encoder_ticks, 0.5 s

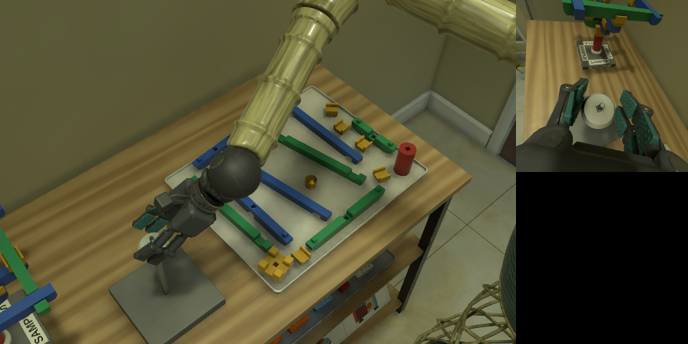R joints 99 19 72 104 -132 -52 76, 807 173 237, 62 35 -70, 49 -87 0, 56. Torso joints 704. Base. Camera 420 650 1147, 22 -59 -78, -94 -34 0
3170,2265,2863,3229,545,1453,2910,56,704,0,0,2048

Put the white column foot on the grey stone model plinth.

3115,2253,2831,3207,469,1473,2948,48,704,0,0,2048
